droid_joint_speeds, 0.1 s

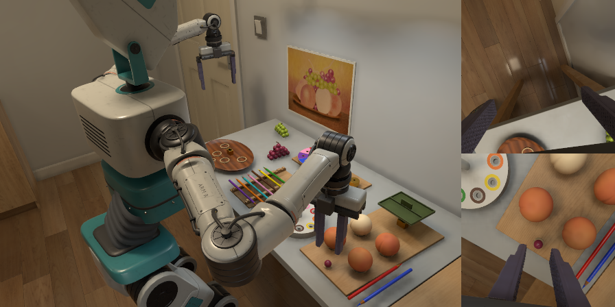R joints 106 115 -97 123 -91 100 -4, 237 -507 81, 0 0 -100, 22 -97 0, 36. L joints 108 36 -101 53 -78 99 -94, 589 340 195, 0 0 -100, 93 -36 0, 128. Torso joints 297. Base. Camera -291 -864 702, 52 69 -50, 76 -64 -9

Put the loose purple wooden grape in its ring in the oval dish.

[-0.21, 0.04, -0.37, 0.01, -0.24, -0.51, -0.01, 0.72, 0.00, 0.00, 0.00, 0.00, 0.00, 0.00, 0.00, 0.00, 0.000, 0.000, 0.000, 0.00]
